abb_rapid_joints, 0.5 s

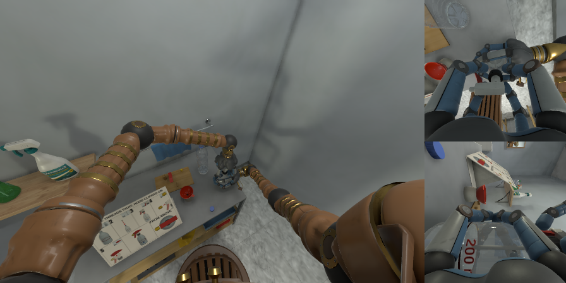R joints 34 30 -54 34 113 -99 -80, 579 -97 133, -16 99 1, 69 11 71, 4, tips 0 -18 174, 5 -4 173, -5 6 173, -20 2 171. L joints 1 79 -112 83 80 -68 -142, 589 -162 221, 0 2 -100, 67 -74 -1, 50, tips 0 34 179, 35 0 178, 0 -35 179, -35 0 179. Torso joints 575. Base. Camera 118 -14 1038, 67 -9 -74, -14 -99 0
T_ROB_R: MoveAbsJ [33.7,29.6,-53.6,33.6,113.3,-99.0,-80.3], vmax, fine, tool0;
T_ROB_R: g_MoveTo 4.0;
T_ROB_R: Set_thumb [0.0,-18.1,173.7];
T_ROB_R: Set_index [5.0,-4.3,173.2];
T_ROB_R: Set_middle [-4.8,5.6,173.4];
T_ROB_R: Set_ring [-20.1,1.6,171.3];
T_ROB_L: MoveAbsJ [0.9,78.9,-111.8,83.2,80.2,-68.4,-141.6], vmax, fine, tool0;
T_ROB_L: g_MoveTo 49.6;
T_ROB_L: Set_thumb [0.0,34.4,178.6];
T_ROB_L: Set_index [34.6,0.3,178.5];
T_ROB_L: Set_middle [0.1,-34.7,178.9];
T_ROB_L: Set_ring [-34.5,0.2,178.6];
Set_torso [574.6];
Set_base [0.0,0.0,0.0];

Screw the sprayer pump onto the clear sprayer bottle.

T_ROB_R: MoveAbsJ [34.0,29.5,-53.8,34.1,113.0,-98.8,-80.0], vmax, fine, tool0;
T_ROB_R: g_MoveTo 0.0;
T_ROB_R: Set_thumb [0.0,-7.8,168.4];
T_ROB_R: Set_index [-12.7,-0.2,161.1];
T_ROB_R: Set_middle [0.4,-13.1,160.4];
T_ROB_R: Set_ring [-8.9,0.2,166.5];
T_ROB_L: MoveAbsJ [2.1,83.0,-109.4,87.4,83.0,-71.3,-132.4], vmax, fine, tool0;
T_ROB_L: g_MoveTo 49.5;
T_ROB_L: Set_index [35.1,-0.4,178.1];
T_ROB_L: Set_middle [0.2,-34.9,178.1];
T_ROB_L: Set_ring [-34.5,0.5,178.2];
Set_base [0.1,-0.1,0.0];
